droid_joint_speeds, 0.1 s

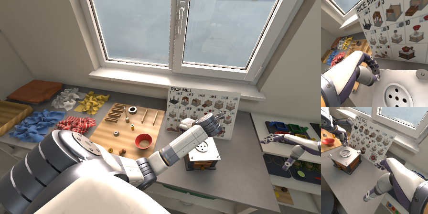R joints 54 21 -39 59 82 -78 -26, 631 -102 224, -34 26 -90, 61 79 0, 96, tips 15 -12 123, 21 106 124, 4 106 125, -13 107 122, -28 104 102. L joints 20 4 -17 96 -30 -110 79, 532 240 140, 2 0 -100, -25 -97 0, 18, tips 15 -29 124, 24 -62 125, 6 -62 124, -10 -43 56, -22 -41 51. Torso joints 888. Base. Camera 109 55 754, 53 49 -69, 68 -74 0

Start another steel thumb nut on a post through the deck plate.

[0.00, 0.01, 0.00, 0.01, 0.00, 0.00, 0.01, 0.00, 0.000, 0.000, 0.000, 0.000, 0.000, 0.000, 0.000, 0.000, 0.000, 0.000, 0.000, 0.000, 0.000, 0.000, 0.000, 0.02, 0.00, 0.00, 0.07, -0.01, -0.08, -0.05, 0.97, 0.000, 0.000, 0.000, 0.000, 0.000, 0.000, 0.000, 0.000, 0.000, 0.000, 0.000, 0.000, 0.000, 0.000, 0.000, -0.001, 0.000, 0.000, 0.00]
